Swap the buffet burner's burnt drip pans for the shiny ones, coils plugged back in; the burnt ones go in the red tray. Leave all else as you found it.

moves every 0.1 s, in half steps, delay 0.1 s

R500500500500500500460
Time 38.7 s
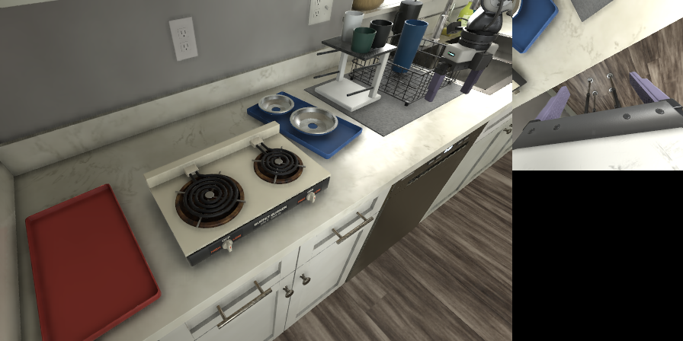C544 R625595413500600501595500533110e699565368

R492506492500500500460
R480516478500500500460
R461530460
R445542443498500501460
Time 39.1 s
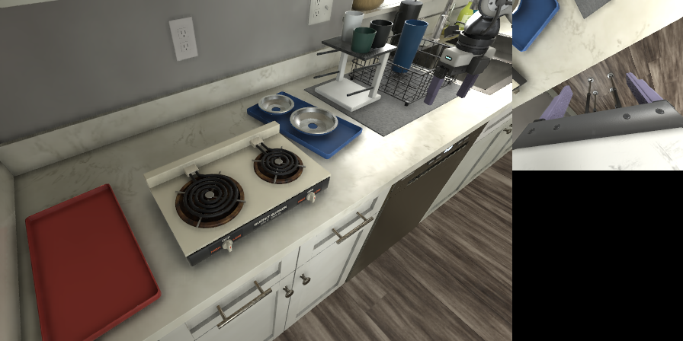C544 R621598409500600501595499533085e699565369

R440548439498500501461
R444544442
R454534455
R468524466e486494508
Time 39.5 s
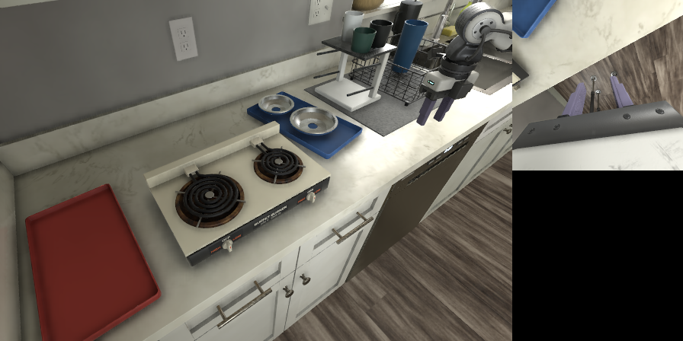C544 R610607397500600501595500533046e696566373

R480514480
R492506492
hold
hold
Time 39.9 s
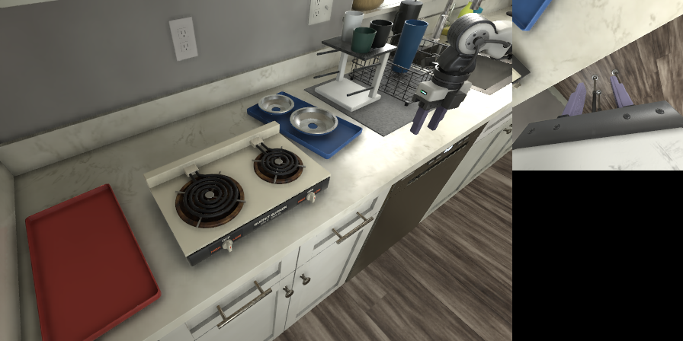C544 R607609394500600500595500533046e694565373

hold
B502502502
B506508508
B513516517
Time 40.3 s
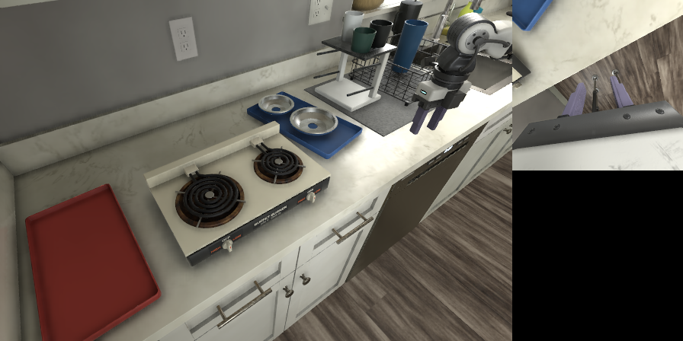C544 R605609395499600500594500533046e692565374

B519525525
B524531531
B527536536
B530540540
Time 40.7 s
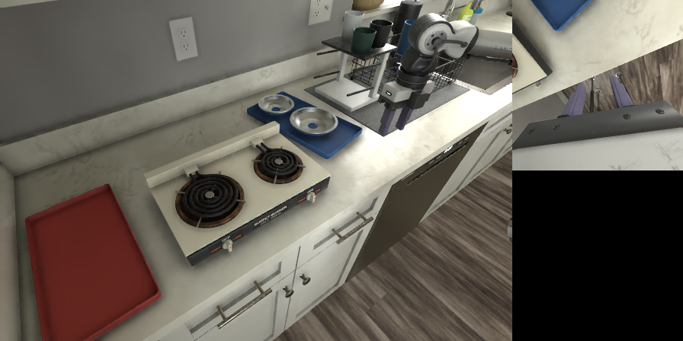C544 R583609394500600500592500540046e675565379

B531541541
B530541541
B528538538
B525534534
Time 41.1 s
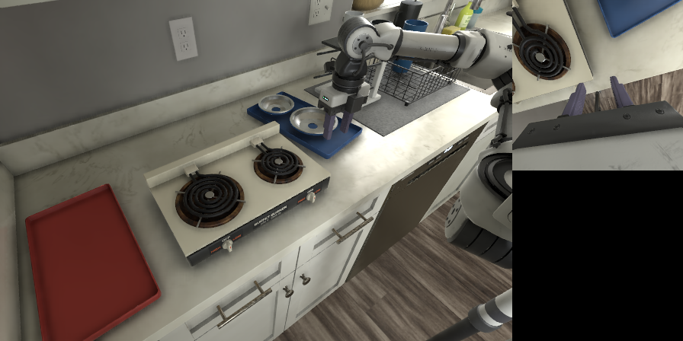C544 R545609390500600500586500551046e640565386

B521528528
B516521522
B510512514
B504505506
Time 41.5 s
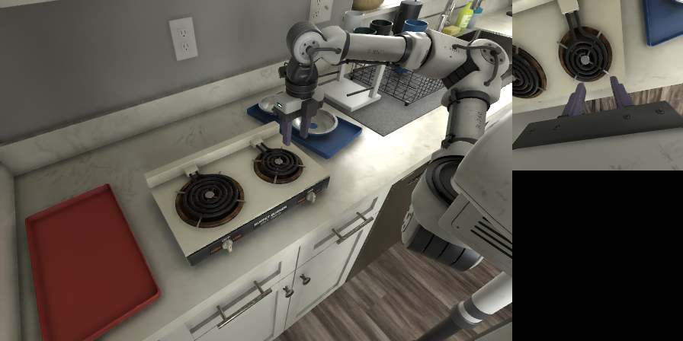C544 R521609385500600500582500558046e611565389

hold
hold
hold
hold
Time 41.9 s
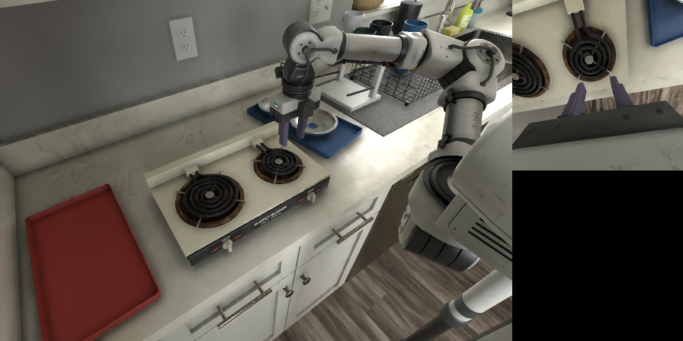C544 R521609385500600500582500558046e611565389

E497500
E479501
E448504
E416506
